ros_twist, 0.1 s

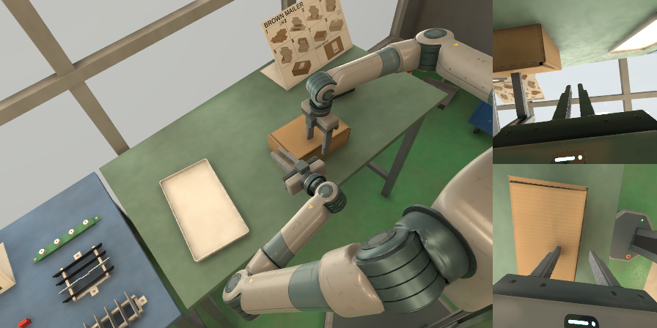R 573 -7 949, 0 0 -100, -100 -1 0, 72. L 582 151 1002, 96 3 -26, -3 100 -2, 16. Base. Camera 21 477 1869, 55 -21 -81, -51 -85 -13

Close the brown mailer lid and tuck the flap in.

right_twist: {linear: {x: 0.000, y: 0.000, z: 0.000}, angular: {x: 0.00, y: 0.00, z: 0.00}}
right_gripper: {position: 0.073}
left_twist: {linear: {x: 0.000, y: 0.000, z: 0.000}, angular: {x: 0.00, y: 0.00, z: 0.00}}
left_gripper: {position: 0.016}
cmd_vel: {linear: {x: 0.000, y: 0.000}, angular: {z: 0.00}}
